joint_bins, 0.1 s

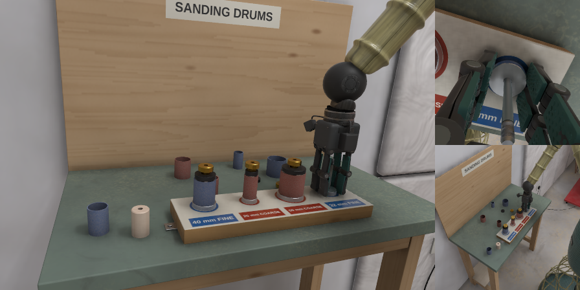R joints 152 43 -6 130 -75 -35 66, 510 -419 910, 0 0 -100, -40 -91 0, 35. Torso joints 672. Camera 198 245 1180, 69 -67 -27, -68 -73 5

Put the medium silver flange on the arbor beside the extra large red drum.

128 128 128 128 128 128 128 61 128
